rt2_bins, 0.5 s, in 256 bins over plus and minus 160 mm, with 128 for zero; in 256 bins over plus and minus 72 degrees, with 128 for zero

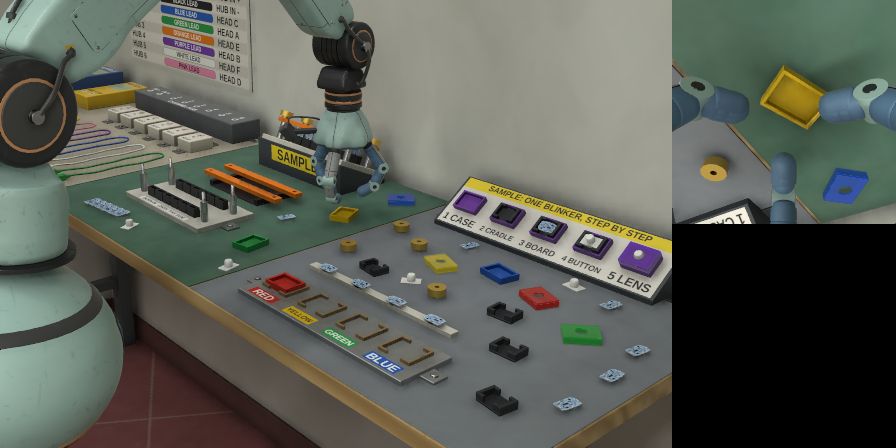R 532 83 841, -1 -1 -100, 87 50 -1, 47, tips 0 -32 132, 27 16 133, -27 15 133. Base. Camera -369 -965 1327, 60 71 -36, 76 -65 0

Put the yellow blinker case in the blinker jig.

0 132 131 123 128 129 125 171 128 128 128 128 128 128 128 128 128 128 128 128
